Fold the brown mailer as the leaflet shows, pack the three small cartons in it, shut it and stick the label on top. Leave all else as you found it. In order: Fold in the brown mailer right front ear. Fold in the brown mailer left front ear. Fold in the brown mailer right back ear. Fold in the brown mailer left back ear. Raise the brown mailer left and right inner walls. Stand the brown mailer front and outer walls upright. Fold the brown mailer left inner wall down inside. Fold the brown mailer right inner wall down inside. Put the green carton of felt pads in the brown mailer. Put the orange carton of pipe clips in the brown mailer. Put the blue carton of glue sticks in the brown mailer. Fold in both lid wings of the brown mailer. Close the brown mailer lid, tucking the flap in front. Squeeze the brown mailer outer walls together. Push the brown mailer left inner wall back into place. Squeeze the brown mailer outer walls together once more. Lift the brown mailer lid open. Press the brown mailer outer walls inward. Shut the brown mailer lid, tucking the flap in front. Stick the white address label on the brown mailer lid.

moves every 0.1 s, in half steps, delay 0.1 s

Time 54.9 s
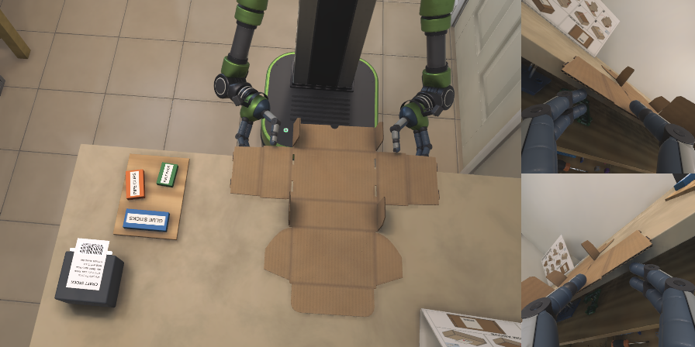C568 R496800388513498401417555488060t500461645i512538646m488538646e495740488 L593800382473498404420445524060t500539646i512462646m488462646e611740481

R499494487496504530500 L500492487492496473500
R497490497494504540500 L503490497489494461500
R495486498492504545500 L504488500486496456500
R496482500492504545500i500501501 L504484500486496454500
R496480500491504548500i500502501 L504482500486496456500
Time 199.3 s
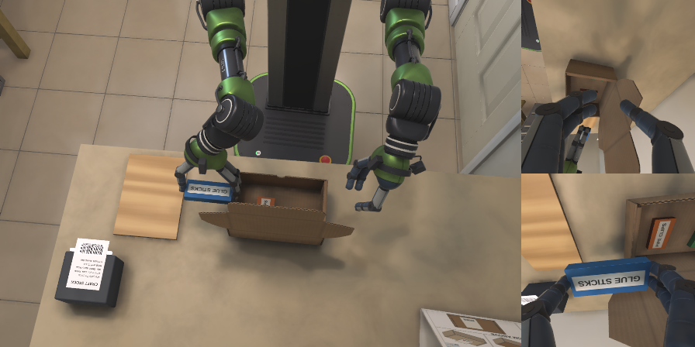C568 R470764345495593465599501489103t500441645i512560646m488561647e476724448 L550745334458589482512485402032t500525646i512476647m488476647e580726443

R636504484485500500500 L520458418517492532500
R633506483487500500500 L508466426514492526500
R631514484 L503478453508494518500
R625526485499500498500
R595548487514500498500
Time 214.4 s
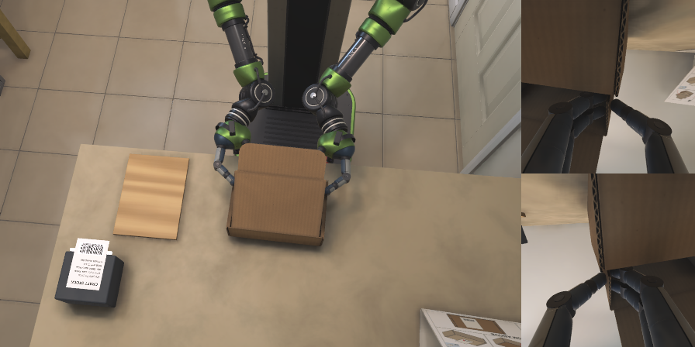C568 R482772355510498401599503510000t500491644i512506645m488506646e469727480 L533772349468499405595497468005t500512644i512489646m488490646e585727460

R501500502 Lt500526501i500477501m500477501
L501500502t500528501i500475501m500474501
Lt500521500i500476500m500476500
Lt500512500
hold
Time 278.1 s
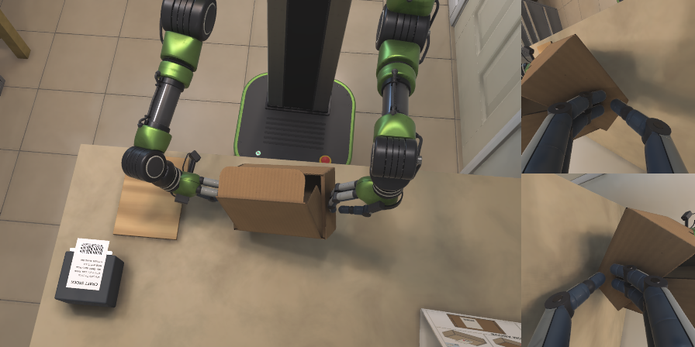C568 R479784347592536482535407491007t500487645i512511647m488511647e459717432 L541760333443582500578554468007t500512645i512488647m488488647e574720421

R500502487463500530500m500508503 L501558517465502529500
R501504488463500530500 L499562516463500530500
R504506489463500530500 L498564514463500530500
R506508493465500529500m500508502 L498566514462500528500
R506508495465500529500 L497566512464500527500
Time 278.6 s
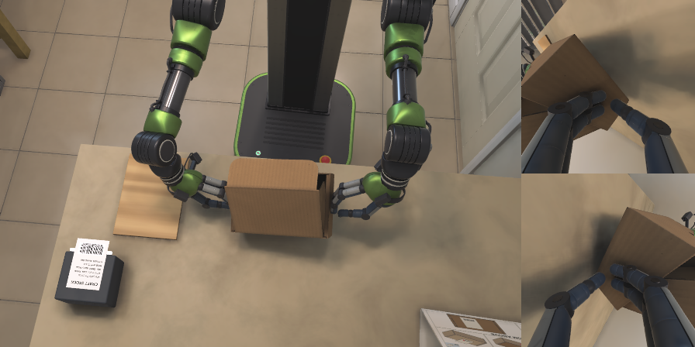C568 R476786344582549470555418516006t500487645i512511647m488511647e464723444 L542774335427565480565558452006t500512645i512489647m488488647e580726442

R507510497467500528500 L496568511464500527500
R509510496468500526500 L495564509468498526500i500486504
R510510498471502522500m500509502 L494560507471498524500
R511512500476502520500 L494550505476498520500m500490504
R512512501482502515500 L493540503482498513500
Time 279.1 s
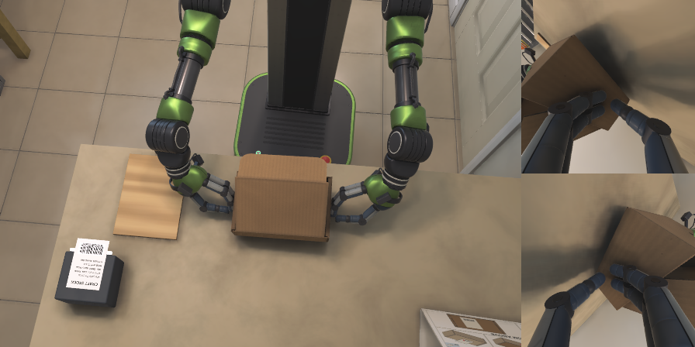C568 R476788343574554460567432531006t500487645i512511647m488511647e467725452 L543785336417547469556558440006t500512645i512489647m488489646e581727448

R511512500489500509500 L493528503488498508500
R511512500 L493520503
Lm500489503
R511504500499502503500m500509502
Rm500509502 Lm500489503
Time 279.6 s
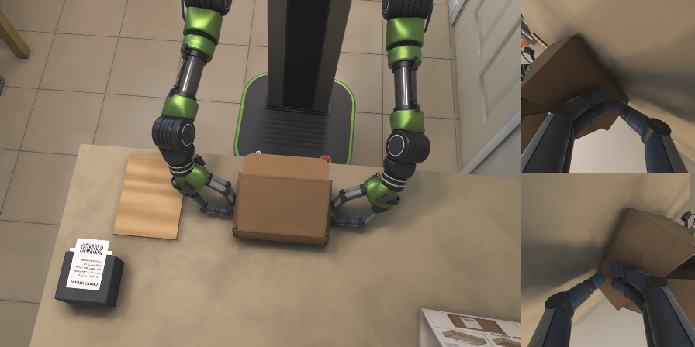C568 R476790343572555457570438536006t500487645i512511647m488511647e468725454 L543789336416541465553556437006t500512645i512489647m488489647e581727448

R512502501i500509502 L490502502
hold
hold
R496496506501502502500t500492500i500518501m500519501 L498500501t500509500i500476502m500480502
R483492510502506499500t500487500i500525500m500526500 L507498501t500517501i500467501m500471501
R470480525507514497500i500526499m500526500 L519494498502500499500t500524500i500458498m500461498
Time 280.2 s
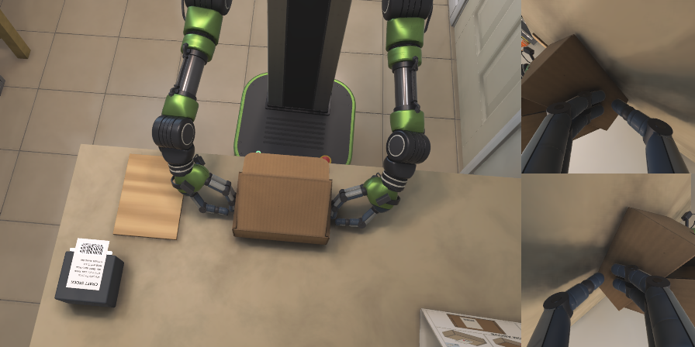C568 R474790343571555456570438535020t500481645i512518646m488519646e468726455 L544790336416541465553556437022t500520646i512480647m488480647e582727448

R467470539512524492500i500522500m500522500 L526490495503502501500t500526500i500452494m500455495
R471462553516534491500 L529480482506506499500t500522500i500454491m500457492
R479458560517540488500 L529468472511510500500i500465491m500468492
R483458560518542487500i500506501m500502501 L520456458517516499500i500480494m500485496
R488458560519542485500i500494501m500490501 L512448449522520499500i500509503m500510503
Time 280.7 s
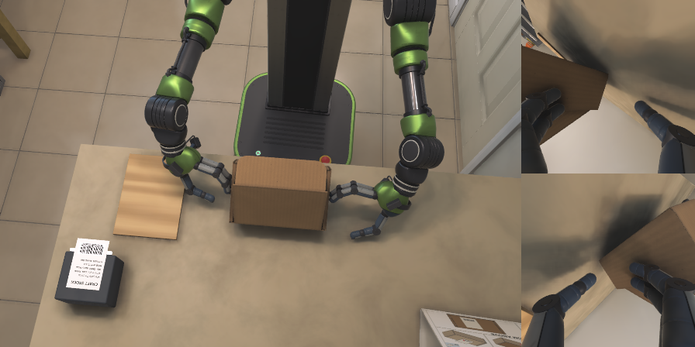C568 R469783352565555447571431515047t500475645i512538646m488540646e470727464 L549786333414542470551559437103t500548646i512426639m488430640e582726445

R493458558519542485500i500488500m500486500 L503444444523524498500i500522507m500521506
R500458557519542485500i500487500m500487500 L500444443525524497500i500525507m500521506
R510460557519542485500i500491500 L498446448523522496500i500517504m500514503
R520460554518542485500 L495452456519518498500i500510502
R531458554518542485500 L484468474513514499500
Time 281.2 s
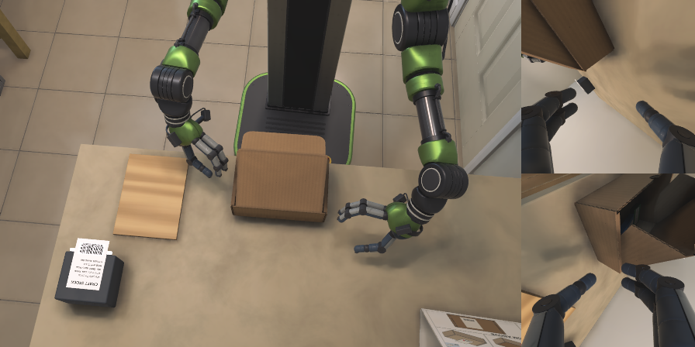C568 R468775363553557437563424484034t500474645i512526647m488525647e474727477 L549776322412546491542568440082t500549646i512449646m488450646e584721424

R539458552518542485500 L472484491508508499500
R547458549519542485500 L457494502
R552460547519540485500 L446498507502502499500
R557460544522540486500 L436500509503502501500
R567462540522540486500 L432502509503502501500
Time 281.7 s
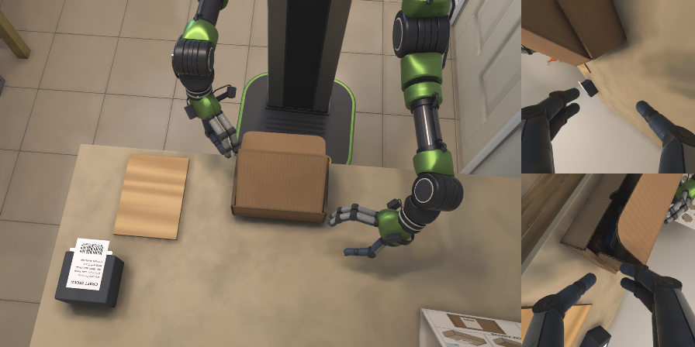C568 R477767373538561431546422456033t500474645i512525647m488525647e475725489 L542773320412547498539571442079t500549646i512452647m488452646e583718417

R584466530518542485500 L433502508503502501500
R599474519509542487500 L438502508502502499500
R596482509500536489500 L448500511504500500500
R586488501491530491500 L457498511
R575494497487524491500 L466498511504498500500
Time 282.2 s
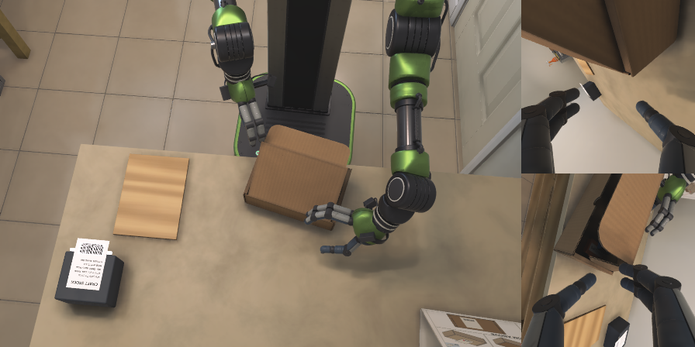C568 R495761377523564427524424440032t500474645i512523646m488525647e469725491 L529774322412547500539573443079t500549646i512452647m488452646e579718417

R574498493485522491500i500502500 L473498512504498500500
R588502486478524490500 L477498513506498499500
R605506479472526491500 L482496515506496499500
R609508475474522492500 L487496515507496501500
R600510468480516494500i500506502 L491496515506494499500
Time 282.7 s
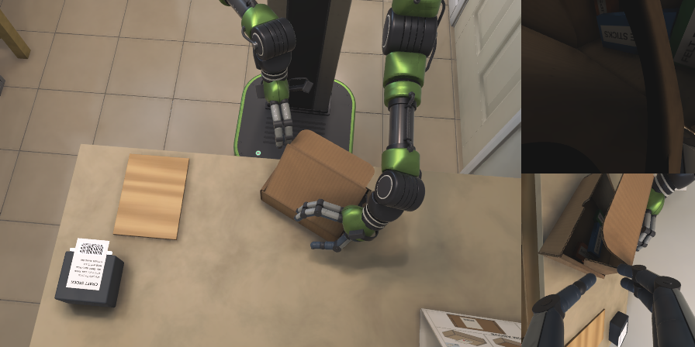C568 R511761375511552415509415449029t500474645i512516643m488525647e464725488 L524773324412547501539574446079t500549646i512452647m488452646e577718417

R586508463487508495500i500515506 L489500518
R572510456i500521509 Lt500501499
R553510458i500527512
R498500501500500500500t500501500i500533515m500499500 L499500503500500500500
R493500503i500537515 L496500506497502499500t500504499
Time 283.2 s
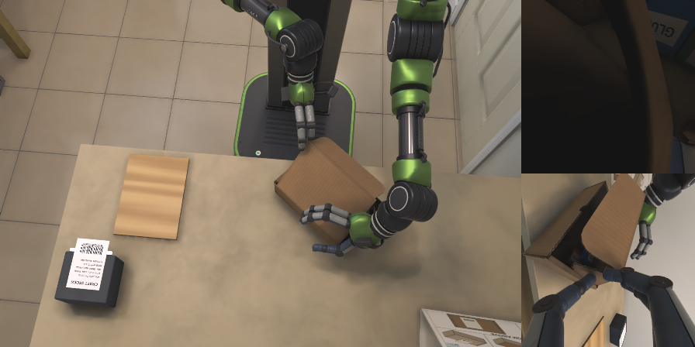C568 R523762373508544411503410456022t500474645i512503634m488525647e464726481 L526769320408538506530580447077t500546646i512452647m488452646e578715411

Ri500538513 L497504508497496493500
Ri500527504
Lt500499500
Ri500512501
Ri500502500
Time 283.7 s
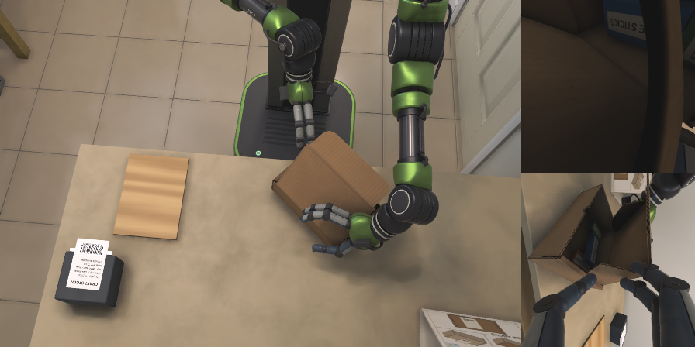C568 R522762374508544411502410456041t500475645i512543650m488524647e463726482 L526770321408539510527579446080t500549645i512452647m488452646e578714410

Ri500496500
Ri500492500
Ri500489499
Ri500487498m500501500
Ri500487497
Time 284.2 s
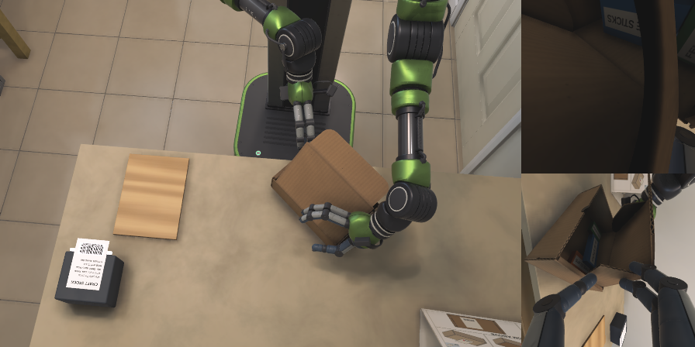C568 R522762373508544411502410456036t500475645i512535649m488523646e464726482 L526770321408539508529579446079t500549645i512452647m488452646e578715411

Ri500487497
Ri500488497 L501498502
Ri500488497m500503501
Ri500488496
Ri500487496m500504501
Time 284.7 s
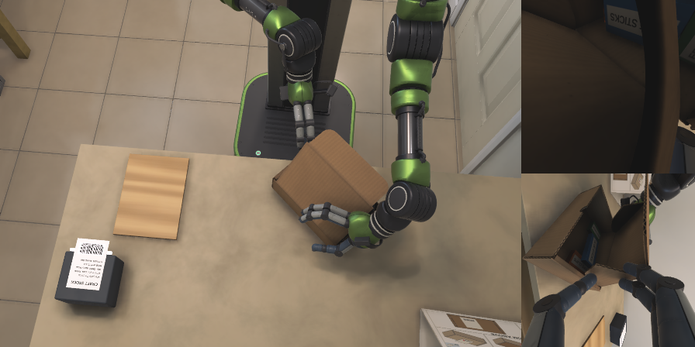C568 R522761373508544410502410456033t500475645i512529648m488522646e463726482 L525770321408539508529579446079t500549645i512452647m488452646e578715411

Ri500487496
Ri500486496m500505501
Ri500486495m500506501
Ri500485495
R497500499m500507501
Ri500485494
Rt500492500i500514500m500492501
Ri500516501m500493502
Rt500494500i500518501
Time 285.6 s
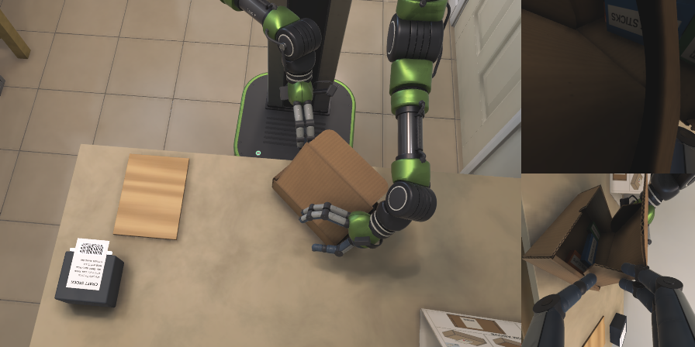C568 R522761373508544410502410456034t500474645i512528648m488522646e463726482 L525770321408539507529579446079t500549645i512452647m488452646e578715411

Ri500518500m500494500
Ri500516499m500498500
Ri500513498m500501499
Ri500506497m500504499
Ri500500497m500506498
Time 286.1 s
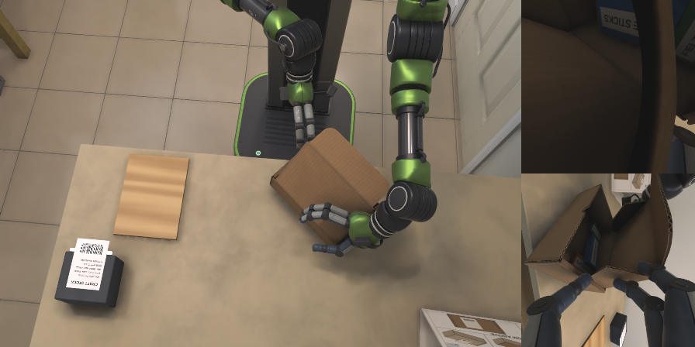C568 R522762373507544411503410456046t500468645i512550648m488514647e464726482 L526770321408540508530579446079t500549645i512452647m488452646e578715411

Ri500497498m500506499
Rm500507500
Rm500505502
Rm500499502
hold
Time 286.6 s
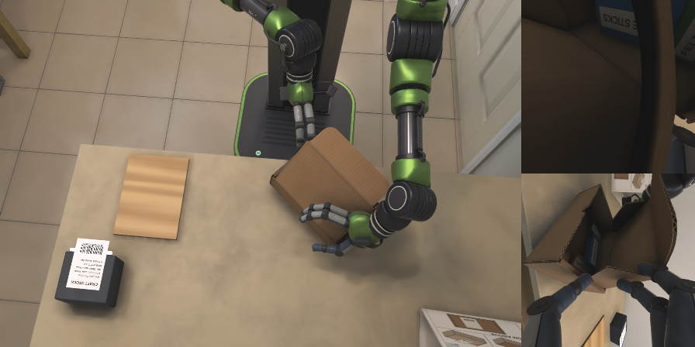C568 R522762373507545411503410456048t500468645i512548645m488519645e464726482 L526770321409540507530579446079t500549645i512452647m488452646e578715411

hold
R498504505 L500498496t500497500i500503500m500503500
R496510511 L502496490t500488500i500511500m500512500
R493518519 L504496485t500487500i500512500m500513500
R491522524m500499500 L507494481t500488500i500512500m500512500
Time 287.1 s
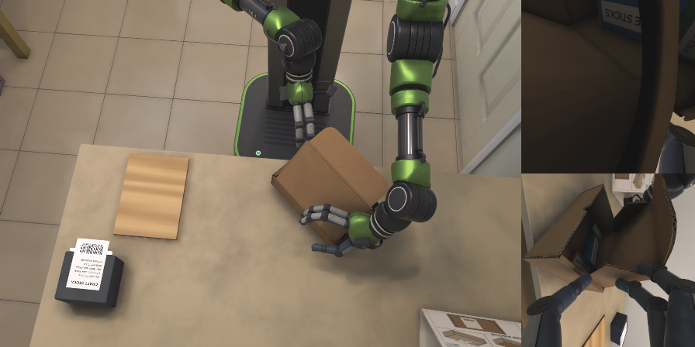C568 R522763374507545411503411455047t500468645i512547646m488517647e463726483 L526770320408540507530579446062t500540645i512460647m488461646e578715410

R492524530 L508492479t500488500i500512500m500512500
R496524535 L510490474t500488500i500512500m500512500
R502520539 L515492469499500498500t500488500i500512500m500512500
R506516537 L517492466498502496500t500488500i500512500m500512500
R506508528 L515494476t500489500i500512500m500512500
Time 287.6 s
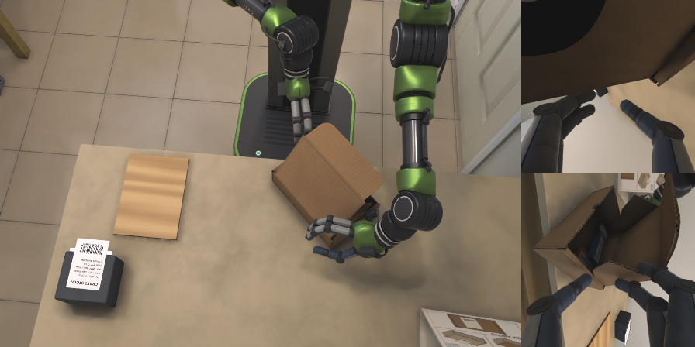C568 R521767380507545411503410455047t500468645i512548646m488516646e460725486 L528768315408540507530579446031t500524645i512476647m488476646e578712405

Lm500508500
Ri500499499 Lt500496499i500504499m500503499
Lt500498500i500503500m500503500
Lt500497499i500503499m500503499
Lt500491497i500507498m500507498
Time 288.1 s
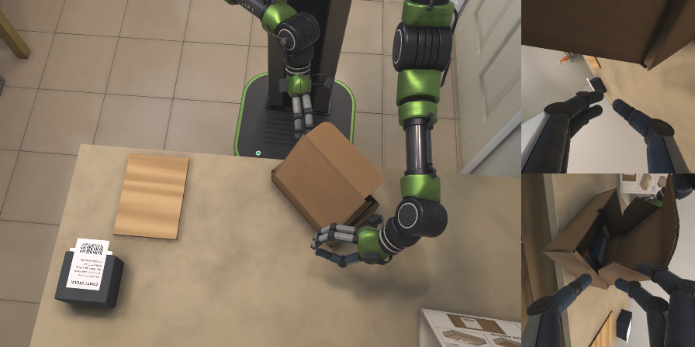C568 R522768383507545411503411455046t500468645i512547645m488516646e458725486 L529768312409541507531578446012t500515645i512486646m488486646e579709402

Lt500500501i500501500m500500501
Lt500496499i500504499m500503499
L498500501t500503502i500499501m500499501
Lt500497499i500502499m500503499
Lt500502501i500499501m500499501
hold
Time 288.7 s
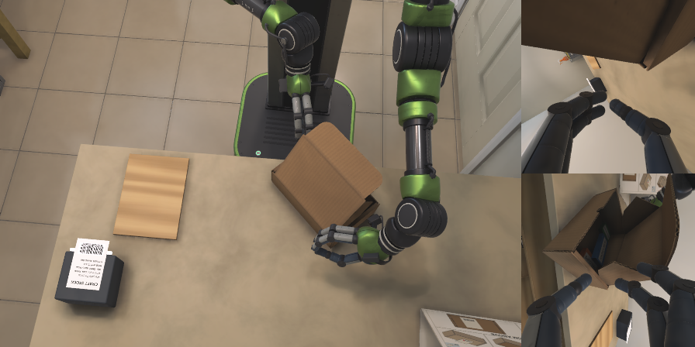C568 R522768383507545411503411455046t500468645i512547645m488516646e458725486 L529768312409541507531578446004t500511645i512490646m488489646e579709401

Lm500499501
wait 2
R497500512t500508500i500489502m500495500 L509498496497500499500
R491500524t500512500i500485502 L517498488497502497500
R482500539500496500500t500512500 L528498480496504495500
R474504545503490503500t500512500i500488501 L535500475495504494500
R467510544509478505500t500505500i500488500 L548504470494506492500
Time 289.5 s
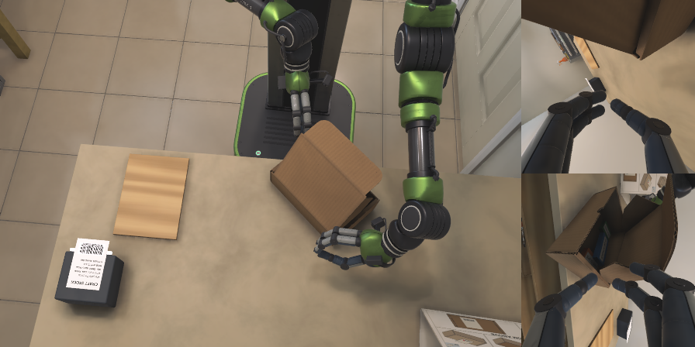C568 R521768386508545411503411455029t500478646i512536647m488512646e455724488 L531768310410542508531577444006t500512645i512489646m488489647e580708399

R463514534511468506500t500505500i500488500 L557508470493508490500
R462518524514462507500t500504500i500488500 L568516480492510486500
R465520514515460509500i500488500 L573526496491510484500
R467524504515460509500t500501500i500498500m500499500 L573536511490510483500
R469524494515460509500t500507497i500497498m500495498 L572540522490510483500
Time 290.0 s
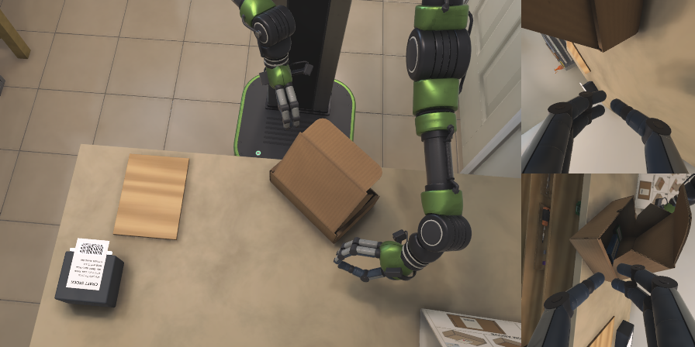C568 R513772392526554420519416450010t500487646i512517647m488511646e454721500 L545772305414550511533571438006t500512645i512489646m488489647e585701391

R470526487515460509500t500501500i500496500m500500501 L567544531491510484500
R469526481518460510500t500499500m500501500 L558546535490510487500
R471528476518458510500 L545546537493508490500
R473530475516458510500i500497500m500501500 L534546535494506492500
R480540476515460509500 L524540533495504494500
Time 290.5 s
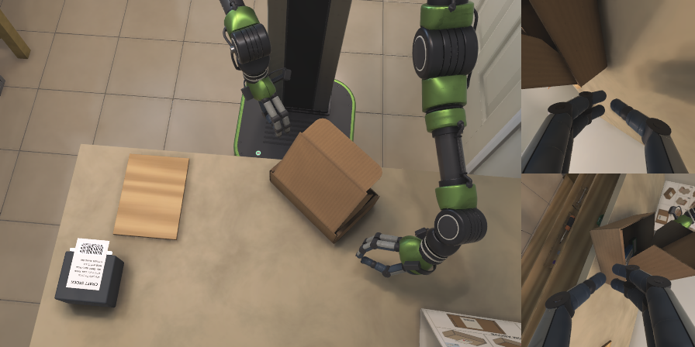C568 R507778389544565437540424449007t500488645i512514647m488511646e465724496 L558782311420559513535563431006t500512645i512489646m488489647e588705396

R488548479514464507500i500498500 L518536529495504494500
R497550484512470508500 L514528526
R501544488510478507500 L512522521498502496500
R503530492506486504500 L507514516499502498500
hold
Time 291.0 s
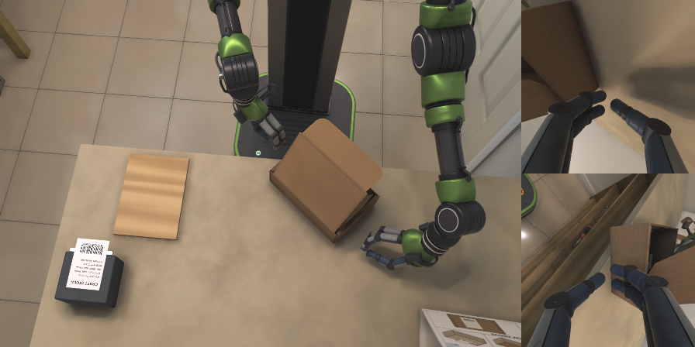C568 R506787385552571454554430453007t500487645i512511647m488511646e469726488 L561789316422562513536560429006t500512645i512489646m488489647e589708400

R500504500
hold
hold
R503500497 L494498516
R508502488 L492498530
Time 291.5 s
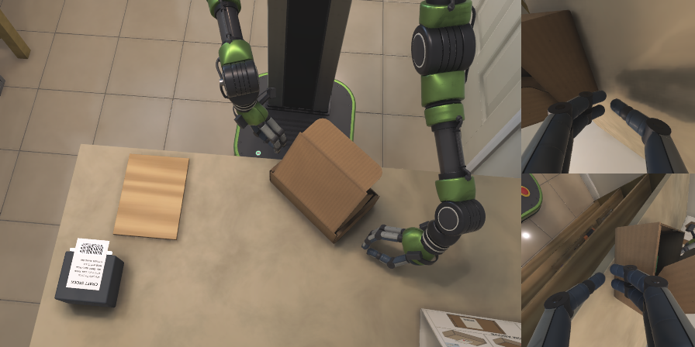C568 R506789385553572456556431454007t500487645i512511647m488511646e469726486 L562790317423562514536560429006t500512645i512489646m488489647e589708400

R510502482498500501500 L487498543
R511500482 L486498546
R510500482 L485498544499498498500
R510500484500498500500 L487498539
R510500484 L486498533
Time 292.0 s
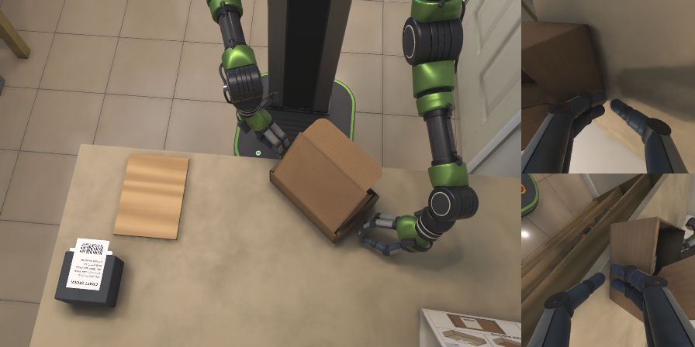C568 R508790381553572456556431454007t500487645i512511647m488511646e470726482 L559790325423563513537560429006t500512645i512489646m488489647e587715410

R513500485 L487498524
R513500485 L487500519
R510500489 L487498515
R500498485500498500500m500502501 L489500514501498502500i500498501
R489500481500494500500 L488502512501494502500
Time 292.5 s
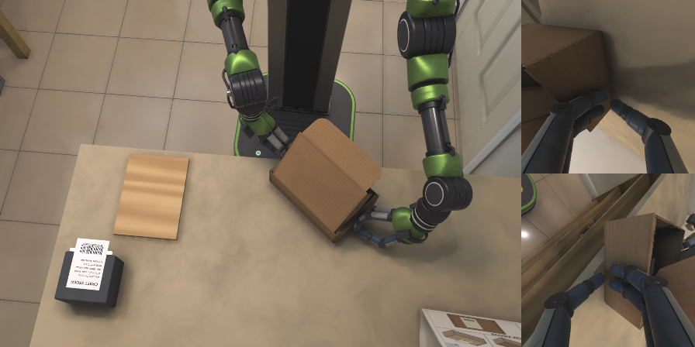C568 R510790379554572456556431455005t500487645i512511647m488507645e471727479 L557789329423563512537559429003t500512645i512494645m488489646e586718417

R473500470500488500500m500506502 L487504510500488500500i500493502
R463500462500482500500m500508503 L485504511500484500500i500491503m500498501
R453500453500478500500i500502500m500509503 L480504514500480500500i500489504m500497501
R445498446500474500500m500510503 L476504515500476500500i500489504
R440498440501472502500m500511503 L473504517500472500500i500488504m500496501
